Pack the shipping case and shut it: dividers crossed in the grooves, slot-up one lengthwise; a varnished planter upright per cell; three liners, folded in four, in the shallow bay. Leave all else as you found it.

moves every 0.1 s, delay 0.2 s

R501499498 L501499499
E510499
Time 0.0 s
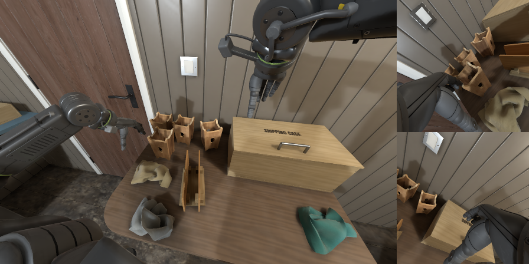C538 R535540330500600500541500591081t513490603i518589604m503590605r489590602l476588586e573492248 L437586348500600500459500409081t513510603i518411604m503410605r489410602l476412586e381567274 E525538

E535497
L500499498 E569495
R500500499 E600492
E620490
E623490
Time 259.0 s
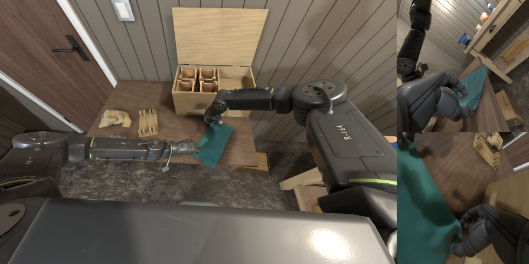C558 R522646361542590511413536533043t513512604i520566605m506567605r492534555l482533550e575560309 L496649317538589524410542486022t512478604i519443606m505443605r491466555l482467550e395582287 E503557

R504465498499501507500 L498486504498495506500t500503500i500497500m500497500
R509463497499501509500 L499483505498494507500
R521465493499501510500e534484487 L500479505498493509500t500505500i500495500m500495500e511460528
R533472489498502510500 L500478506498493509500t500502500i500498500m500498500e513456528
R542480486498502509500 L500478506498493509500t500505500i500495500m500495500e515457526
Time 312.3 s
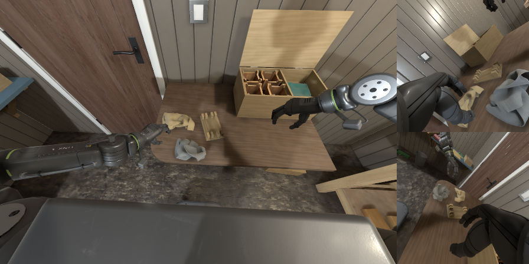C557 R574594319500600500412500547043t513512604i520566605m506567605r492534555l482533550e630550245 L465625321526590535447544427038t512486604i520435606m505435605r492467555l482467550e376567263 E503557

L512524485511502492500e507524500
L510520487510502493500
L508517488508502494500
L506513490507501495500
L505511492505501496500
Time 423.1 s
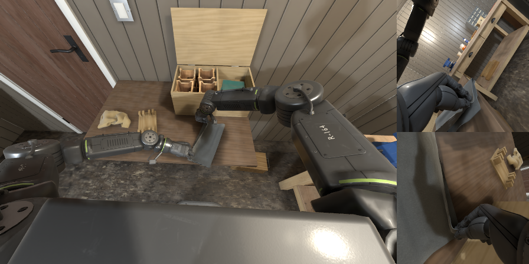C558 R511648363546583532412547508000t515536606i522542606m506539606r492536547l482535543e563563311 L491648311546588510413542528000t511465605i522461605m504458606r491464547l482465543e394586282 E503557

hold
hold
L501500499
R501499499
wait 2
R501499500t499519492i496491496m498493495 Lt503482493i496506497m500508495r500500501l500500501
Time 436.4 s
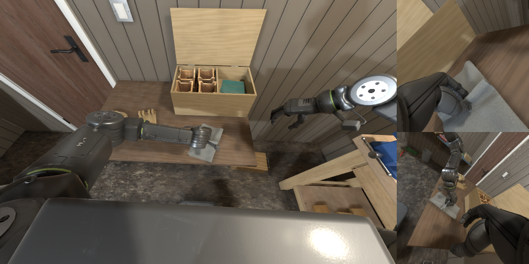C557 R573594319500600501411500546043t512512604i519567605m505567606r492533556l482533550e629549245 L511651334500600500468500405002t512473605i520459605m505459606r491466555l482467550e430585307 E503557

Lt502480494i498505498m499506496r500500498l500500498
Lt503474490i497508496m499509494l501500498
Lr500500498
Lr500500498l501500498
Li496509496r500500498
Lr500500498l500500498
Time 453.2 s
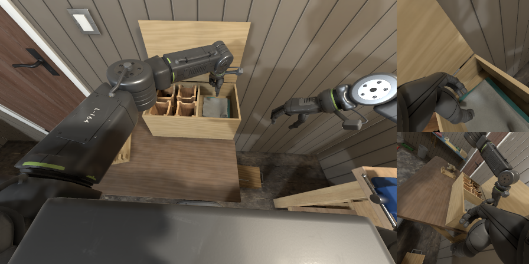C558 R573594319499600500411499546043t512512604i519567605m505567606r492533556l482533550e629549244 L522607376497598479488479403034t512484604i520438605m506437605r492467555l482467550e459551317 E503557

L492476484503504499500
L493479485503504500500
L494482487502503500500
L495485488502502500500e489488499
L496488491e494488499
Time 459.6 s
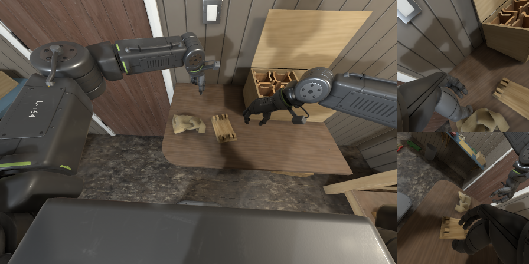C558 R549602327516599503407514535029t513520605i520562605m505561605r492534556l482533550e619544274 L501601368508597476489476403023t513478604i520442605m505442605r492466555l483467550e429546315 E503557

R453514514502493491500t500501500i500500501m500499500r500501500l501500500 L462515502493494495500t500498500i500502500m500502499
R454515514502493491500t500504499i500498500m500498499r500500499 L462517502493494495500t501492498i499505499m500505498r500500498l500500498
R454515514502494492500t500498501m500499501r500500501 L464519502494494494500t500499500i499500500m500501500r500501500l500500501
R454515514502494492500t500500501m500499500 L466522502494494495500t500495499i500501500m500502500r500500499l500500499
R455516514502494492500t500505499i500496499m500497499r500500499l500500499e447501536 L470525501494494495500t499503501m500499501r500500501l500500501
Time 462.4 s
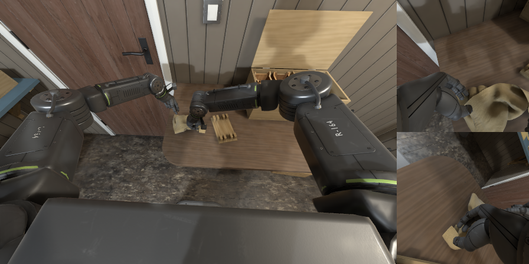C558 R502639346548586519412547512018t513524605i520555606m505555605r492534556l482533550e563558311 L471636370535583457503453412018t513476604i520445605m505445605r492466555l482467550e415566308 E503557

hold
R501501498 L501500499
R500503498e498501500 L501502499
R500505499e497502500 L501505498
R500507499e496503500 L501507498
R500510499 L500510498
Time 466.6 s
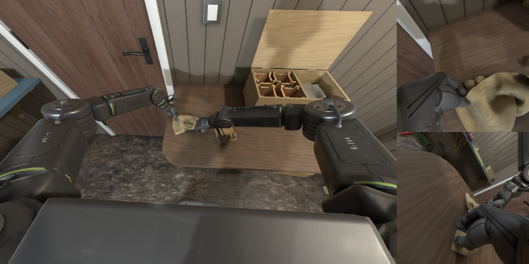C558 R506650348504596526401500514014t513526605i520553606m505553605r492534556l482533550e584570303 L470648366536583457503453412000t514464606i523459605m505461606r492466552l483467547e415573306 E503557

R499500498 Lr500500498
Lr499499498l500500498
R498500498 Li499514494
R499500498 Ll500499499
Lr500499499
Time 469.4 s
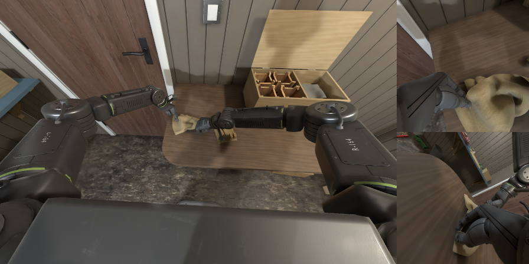C558 R506650347496596526401492514003t513532605i520547606m505548606r492534556l482533550e586572302 L470648366536583457503453412000t514466606i516457606m505463605r492464547l482465543e415573306 E503557

Rt500508499i500493498m500494499
R501499498m500493499
Rt500507498i499495498m500496498
Rt501515496i497493498m499493497r500500499l500500499
Rt502520493i497493497m499491495r500500497l501500498
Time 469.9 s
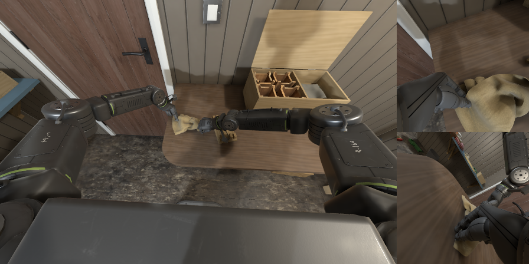C558 R507650347490596527402486514000t512534606i521540605m506543606r492534556l482533550e588572301 L470648366536583457503453412000t514466606i516457606m505463605r492464547l482465543e415573306 E503557

Rt503524490i496491496m499489494
Rl501500498
Rr500500498l501500498
Rr500500498
Ri499490496r500500498l500500498
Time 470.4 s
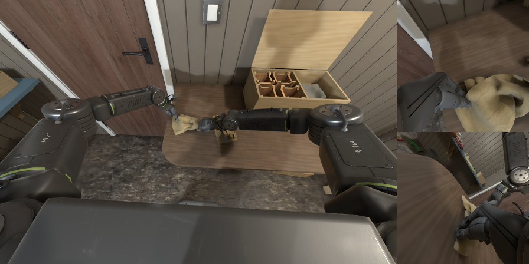C558 R507650347490596527402486514000t512536605i518541605m507543606r492533552l483533547e588572301 L470648366536583457503453412000t514466606i516457606m505463605r492464547l482465543e415573306 E503557

Rr500500498l500500498
Rt502522491r500500498
Rt502523491m497488494r500500498l500500498
R499498498i496493497r500501498l500501498 L500498499
R499497498 L500497499e502496502
R500496498r500501499 L500494499
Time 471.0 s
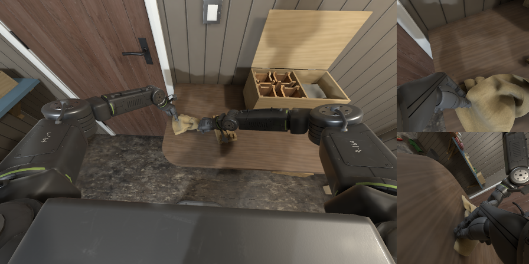C558 R507650347490596527402486514000t512537605i521538604m506544606r492533549l482533544e588572301 L470648366536583457503453412000t514466606i516457606m505463605r492464547l482465543e415573306 E503557

R500495498r500501499l500501499 L500492499
R500493498 L500489499
R500492498 L500486499
R500490498r499501499l500501500 L501484499
R500489498 L501484499
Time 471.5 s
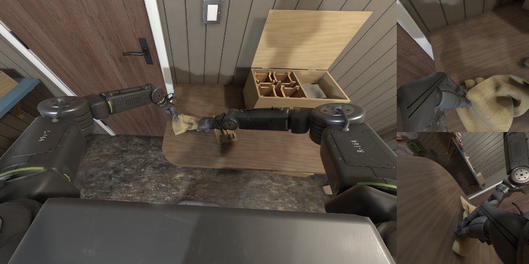C558 R507648347490596527402486514000t512537605i521538604m505543606r492535548l482535543e588571301 L470645367536583457503453412000t514466606i516457606m505463605r492464547l482465543e414570306 E503557

R500488498 L502486499501502501500
R500488497 L501488499501504501500
R500488497r500501500 L501490500502505502500
R500488496500499499500 L502491500502506502500
R500488495500499497500 L503490500502507502500
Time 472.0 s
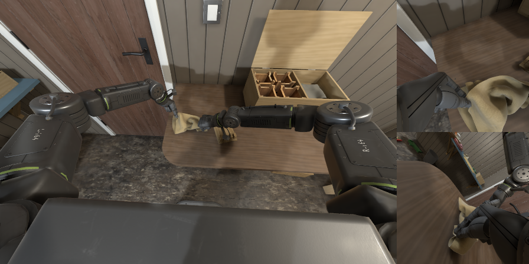C558 R507643347490596527402486514000t512537605i521538604m505543606r491536547l482535543e590569300 L470639367533584457500454411000t514466606i516457606m505464605r492464547l482465543e413568307 E503557

R501488495500499496500 L503489500503508502500
R501488494500499496500 L503488500503509503500
R501487494499499495500 L503488500503510503500
R501486493499498495500 L503487500503510504500
R501485493499498494500 L504487500504511504500
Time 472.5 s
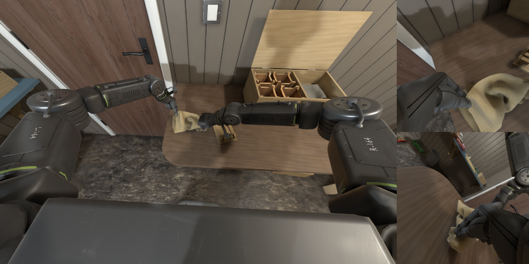C558 R507639345495596526401492512000t512537605i521538604m505543606r491536547l482535543e591565301 L471635367525587457491458410000t514466606i515457606m505464605r492464547l482465543e413566308 E503557

R502485492499498494500 L504486500504511504500
R502485492499498494500e498483504 L504486500504511503500
R502485492499498494500 L504487500504511503500
R501485492499498494500 L503488500503510503500e505492504
R501486493499498494500 L503488501503509503500
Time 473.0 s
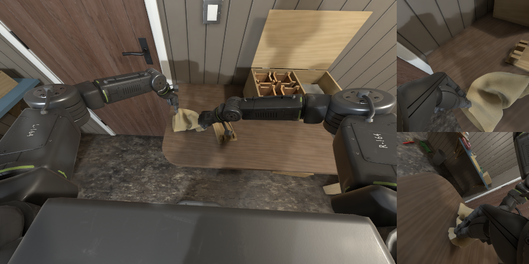C558 R508633343502597525400499510000t512538605i521538604m505543607r491536547l482535543e591559302 L472630368515590458480461410000t514467606i515457606m505464604r492464547l482465543e414563308 E503557

R501487493499498495500 L503489500503508503500
R501488494499498495500 L503490500503508503500
R501489494499499495500 L502491500502507503500
R501490495500499496500 L502492500502507502500
R501491495500499496500 L502493499502506502500
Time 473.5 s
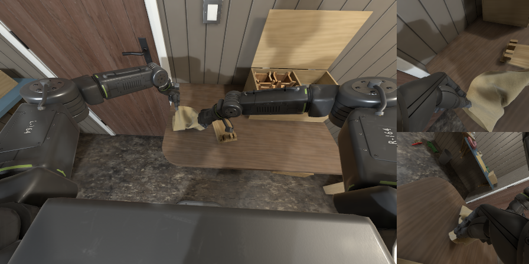C558 R509627341509597524401508507000t512538605i521538604m505544607r491536547l482535543e590554303 L473626369505592461470464412000t514467606i515457606m505464604r492464547l482465543e415560310 E503557

R501492495500499497500 L502494499502505501500
R501492495499499497500 L501494499502504501500
R500493496 L501495499501503501500
R500495497500499498500 L501496499501502501500
R500496497
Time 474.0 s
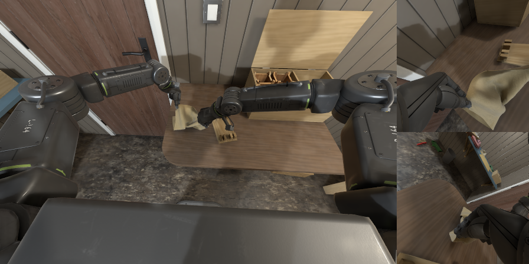C558 R509624339513596524401512506000t512538605i521538604m505544607r491536547l482535543e590551303 L474624369501593463465465413000t514467606i515457606m505464604r492464547l482465543e415558310 E503557

R500497497500500499500 L501498499500501500500
R500497498500500499500 L500498499500501500500
R500497498
hold
hold
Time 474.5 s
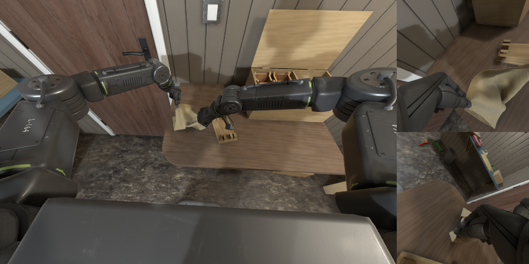C558 R509623339514596524401513505000t512538605i521538604m505544607r491536547l482535543e590550303 L474623369500593463464465413000t514467606i515457606m505464604r492464547l482465543e416558310 E503557

hold
hold
hold
hold
hold
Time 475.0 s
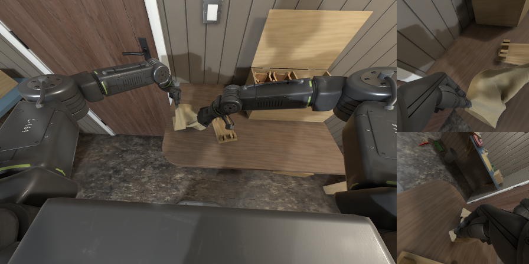C558 R509623339514596524401514505000t512538605i521538604m505544607r491536547l482535543e590550303 L474623369500593463464466413000t514467606i515457606m505464604r492464547l482465543e416558310 E503557

R501499498 L501499498501501500500
R501498498 L501498498
R501496497
R501495497500499500500 L501497499501501501500
R501494496 L501496499501502501500
R501494496 L502495498501503501500
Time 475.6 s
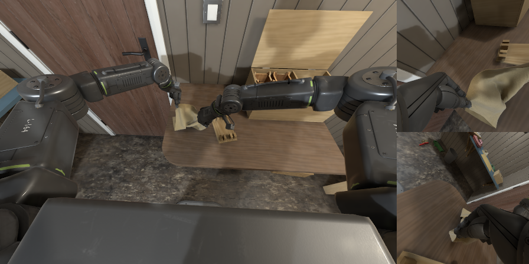C558 R510622338514596524401514505000t512538605i521538604m505544607r491536547l482535543e590549303 L474623369499593464463466413000t514467606i515457606m505464604r492464547l482465543e415558310 E503557

R501492495500499501500 L503494498502504500500
R502491494 L503493498502504500500
R502489492500499501500 L504491498503505501500
R502488492500498501500 L504489497503506501500
R502486491 L505487497504508501500
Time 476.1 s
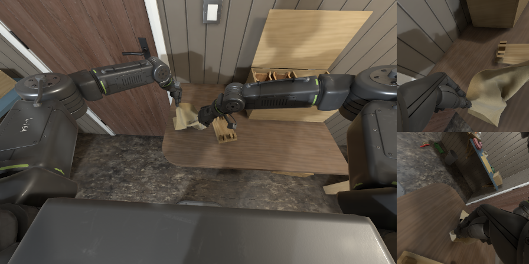C558 R510619337513596524401513504000t512538605i521538604m505544607r491536547l482535543e592548301 L475621369497594466459468415000t514467606i515457606m505464604r492464547l482465543e415557310 E503557

R503485491500498501500 L506486497505508501500
R503483490500498502500 L507485497505509501500
R503482489500497502500 L507484497505510501500
R504480489 L507483497506511501500
R504480488499497502500 L508481496507512501500
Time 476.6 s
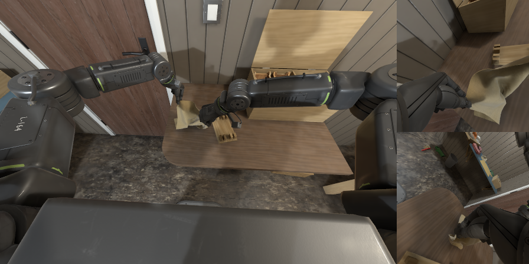C558 R511612333510596525401510500000t512538605i521538604m505544607r491536547l482535543e596545299 L477615368491596474448473419000t514467606i515457606m505464604r492464547l482465543e415554310 E503557

R504479487e510489492 L509480496507513502500
R504479487499497502500e509489492 L510479496507514502500
R503478487500497502500 L510478496508514502500
R504478487500497502500 L510477495508515502500
R503478487500497502500 L510477495508515502500e501487500
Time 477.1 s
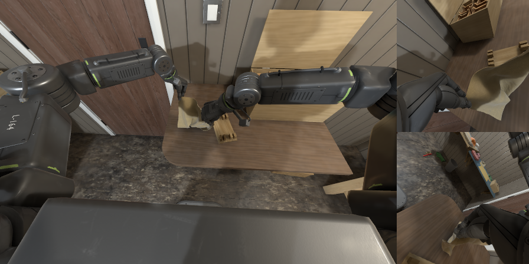C558 R513604328506597524400508496000t512538605i521538604m505544607r491536547l482535543e600541296 L481607368485598487434480428000t514467606i515457606m505464604r492464547l482465543e414551310 E503557

R503478487 L511477495508515502500
R503478487500497501500 L511477495508515502500
R503478487499497501500 L511477494508515502500
R503478487499497502500 L513476494508515500500
R502478487499497502500 L515473493507515499500
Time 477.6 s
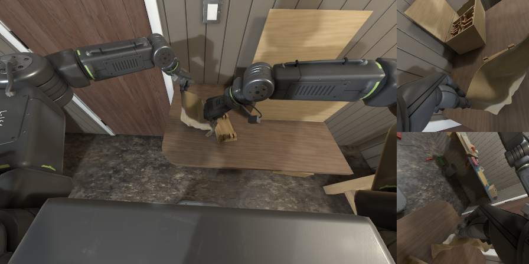C558 R514595324504597524400506493000t512538605i521538604m505543607r491536547l482535543e604538292 L485598367481598500421485440000t514467606i515457606m505464604r492464547l482465543e414546309 E503557

R502479487e506491493 L516472493507515498500
R502478487499497501500 L517472492507515498500
R502478487499497501500 L517473493507514498500
R502479487498497501500 L516476493506514498500
R502480488 L515477493506513498500
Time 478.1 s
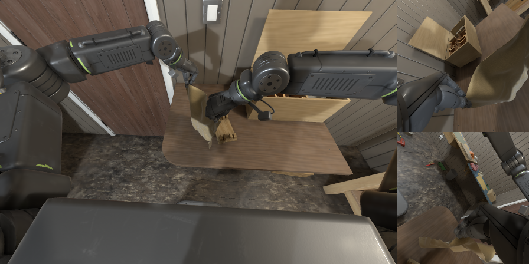C558 R515587319501597523401503489000t512538605i521538604m505543607r491536547l482535543e606535289 L491588365484598515410492457000t514467606i515457605m505464604r492464547l482465543e414543309 E503557

R501481489499498501500 L514479493505512498500
R501483489499498501500 L513481494505510498500
R501484490499498501500 L512483494504509499500
R501485491499498501500 L510484495504509499500
R501486492499498501500 L509486495504508499500
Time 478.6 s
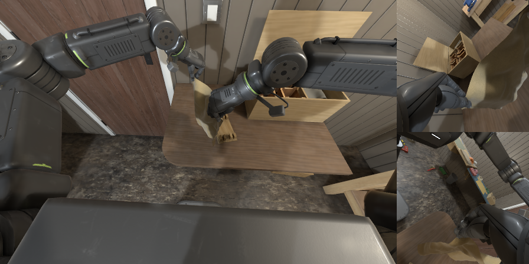C558 R515579314498598522401502486000t512538605i521538604m505544607r491536547l482535543e608533286 L498579363490596525404497473000t514467606i515457605m505464604r492464547l482465543e415541310 E503557

R500488492 L508487496503507499500
R500489493 L507489496503506499500
R500491494500499500500 L505491497502505499500
R500493495 L504492497502504499500
R500494496500499500500 L503494498
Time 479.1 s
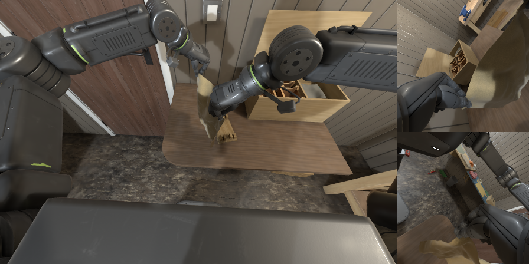C558 R516574312497598521401501484000t512538605i521538604m505544607r491536547l482535543e609532285 L501574362493595529402499482000t514467606i515457605m505464604r492464547l482465543e417540310 E503557

R500495496 L502496498501502500500
R500496497499499501500 L501497498
R500497497 L501498498501501500500
Re499497499
hold
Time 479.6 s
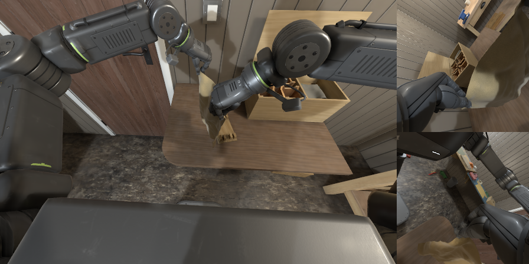C558 R516573311497598520402500483000t512538605i521538604m505544607r491536547l482535543e610532284 L502573361495595531401499484000t514467606i515457605m505464604r492464547l482465543e417540310 E503557

hold
hold
hold
hold
hold
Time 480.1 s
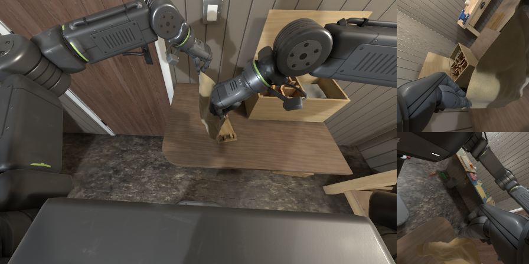C558 R516572311496598520402500482000t512538605i521538604m505544607r491536547l482535543e609530284 L502572361495595531401500484000t514467606i515457605m505464604r492464547l482465543e417540310 E503557

L499500499
hold
hold
hold
L499499498
hold
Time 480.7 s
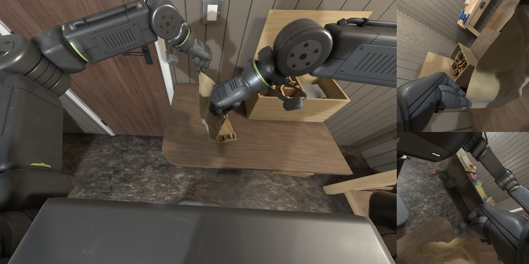C558 R516572311496598520402500482000t512538605i521538604m505544607r491536547l482535543e609530284 L502572362495595531401500484000t514467606i515457605m505464604r492464547l482465543e417540310 E503557

hold
hold
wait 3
B500496500
B499488500
R501499499501500500500 B499480500
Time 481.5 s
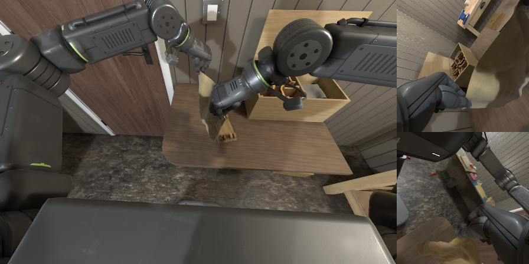C558 R516572311496598520402500482000t512538605i521538604m505544607r491536547l482535543e610530284 L502572361495595531401500484000t514467606i515457605m505464604r492464547l482465543e417540310 E503557

B499472500
B499465500
B499459500
B499453500
B498448501
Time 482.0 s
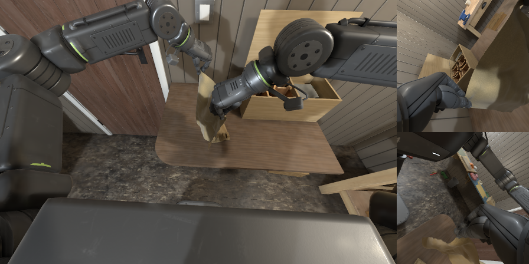C558 R516572311497598521402500483000t512538605i521538604m505544607r491536547l482535543e612530283 L502572361495595531401500485000t514467606i515457605m505464604r492464547l482465543e420540310 E503557

B498443501
B498439500
B498436500
R502500499 B498433500
B498432500
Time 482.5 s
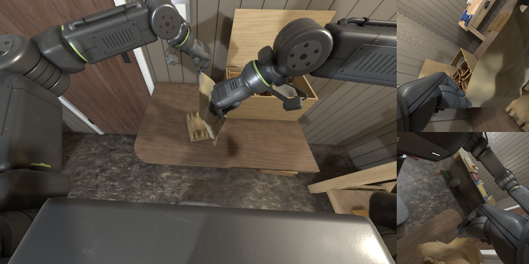C558 R516572311497598521402500482000t512538605i521538604m505544607r491536547l482535543e613530283 L502572361495595531401500484000t514467606i515457605m505464604r492464547l482465543e421540310 E503557

B498432500
B497432500
B497433501
B498436501
B498439500
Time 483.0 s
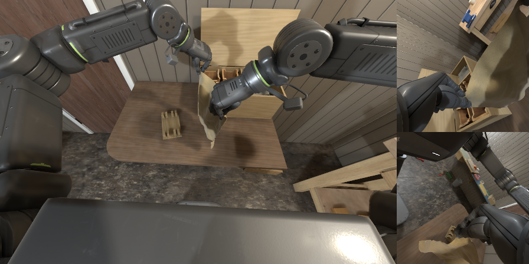C558 R516572311496598521402500482000t512538605i521538604m505544607r491536547l482535543e613530283 L502572361495595531401500484000t514467606i515457605m505464604r492464547l482465543e420540310 E503557

L498500500 B498442500
B498447500
B499452500
B499458500
B499465500
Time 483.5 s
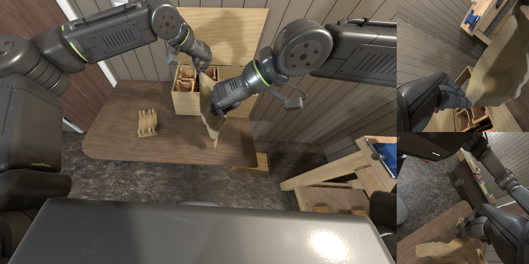C558 R516572311496598521402500482000t512538605i521538604m505544607r491536547l482535543e609530284 L502572361495595531401499484000t514467606i515457605m505464604r492464547l482465543e416540310 E503557

B499472500
B499479500
B499486501
hold
hold
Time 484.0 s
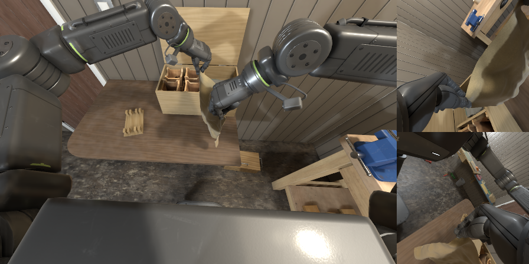C558 R515572311496598521402500482000t512538605i521538604m505544607r491536547l482535543e609530284 L501572361495595531401499484000t514467606i515457605m505464604r492464547l482465543e416540310 E503557

hold
hold
hold
hold
hold
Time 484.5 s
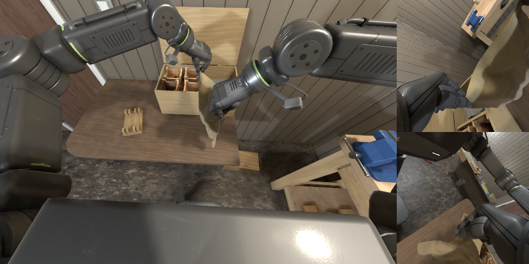C558 R516572311497598521402500482000t512538605i521538604m505544607r491536547l482535543e610530283 L502572361495595531401500484000t514467606i515457605m505464604r492464547l482465543e417540310 E503557

hold
hold
hold
hold
hold
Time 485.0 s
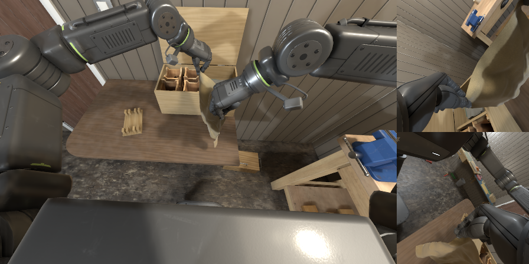C558 R516572311496598521402500482000t512538605i521538604m505544607r491536547l482535543e610530284 L502572361495595531401500484000t514467606i515457605m505464604r492464547l482465543e417540310 E503557

hold
hold
hold
hold
hold
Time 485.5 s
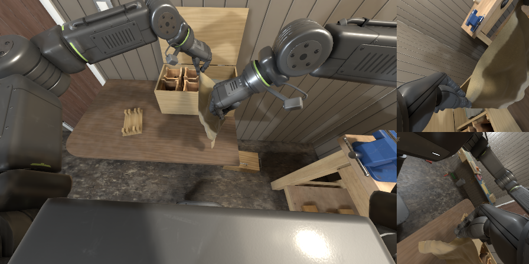C558 R516572311496598521402500482000t512538605i521538604m505544607r491536547l482535543e609530284 L502572361495595531401500484000t514467606i515457605m505464604r492464547l482465543e417540310 E503557

hold
hold
hold
hold
hold
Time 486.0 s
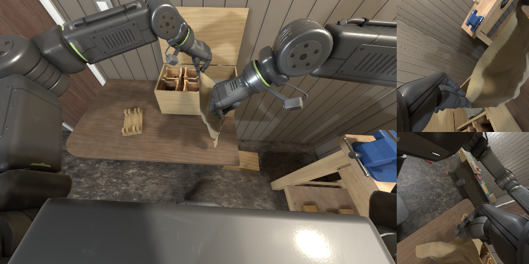C558 R516572311496598521402500482000t512538605i521538604m505544607r491536547l482535543e609530284 L502572361495595531401500484000t514467606i515457605m505464604r492464547l482465543e417540310 E503557

hold
hold
hold
hold
hold
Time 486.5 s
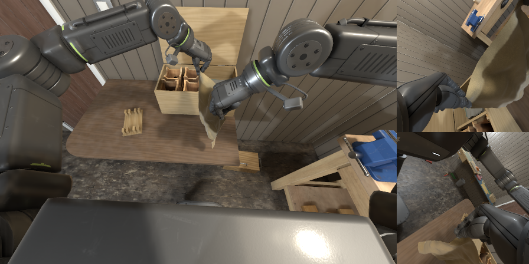C558 R516572311496598521402500482000t512538605i521538604m505544607r491536547l482535543e609530284 L502572361495595531401500484000t514467606i515457605m505464604r492464547l482465543e417540310 E503557

hold
hold
R501501499 L501501499
R502503499 L502502500
R503506499 L503505500501501500500
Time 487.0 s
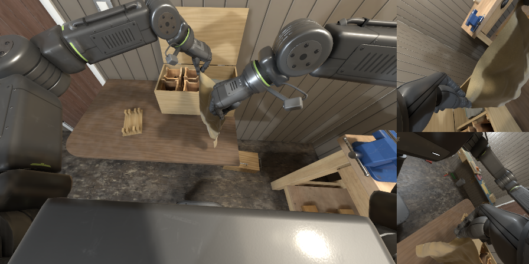C558 R516572311496598521402500482000t512538605i521538604m505544607r491536547l482535543e610530284 L502572361495595531401500484000t514467606i515457605m505464604r492464547l482465543e417540310 E503557

R504508500501500500500 L505507501
R506511500 L507509502501502500500
R507513500 L509512503501502500500
R509516501501500500500 L511515503502502500500
R510518501 L513517504502502500500
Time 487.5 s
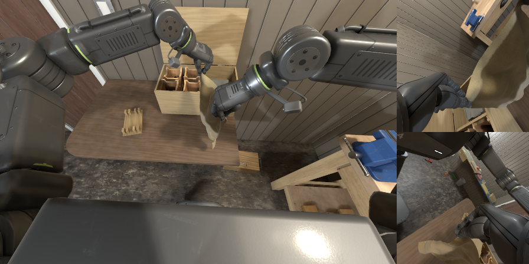C558 R518576311496598521402500482000t512538605i521538604m505544607r491536547l482535543e611533282 L504576363495595532401500486000t514467606i515457605m505464604r492464547l482465543e419542311 E503557

R511522501502501500500 L515519505502503500500
R509524500 L515522505502504500500
R502525499502500499500 L510524504502503499500
R494524498e494503508 L502526502502503498500
R486523496501500497500e489500515 L491524499502502497500
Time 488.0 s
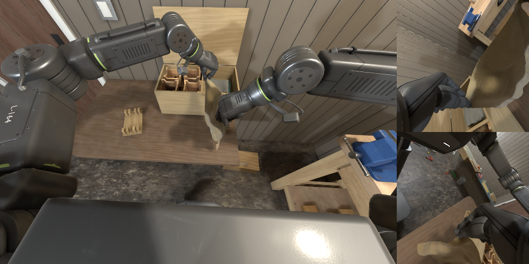C558 R521584312496597523401500483000t512538605i521538604m505543607r491536547l482535543e614538280 L510583365496594534401500490000t514467606i515457605m505464604r492464547l482465543e423546314 E503557

R480520495501500497500e483498520 L481522496501501496500
R476518494501500496500 L476519494501500496500
R474517493501500496500 L473518493501500496500
R473516493 L473516493501500496500
R473516493501500497500 L473516493500500497500
